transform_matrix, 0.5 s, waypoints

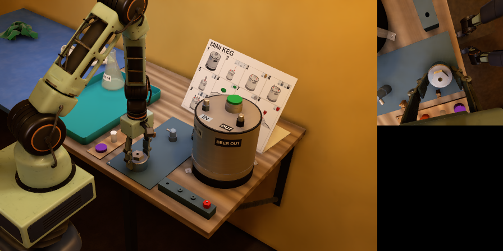R 395 24 823, 0 1 -100, -100 7 1, 66. Base. Camera -428 -765 1813, 65 46 -60, 60 -79 5
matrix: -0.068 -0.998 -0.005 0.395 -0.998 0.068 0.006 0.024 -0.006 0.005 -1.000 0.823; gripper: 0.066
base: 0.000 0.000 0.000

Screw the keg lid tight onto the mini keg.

matrix: 0.297 -0.955 0.001 0.482 -0.955 -0.297 0.002 -0.006 -0.001 -0.002 -1.000 0.987; gripper: 0.050
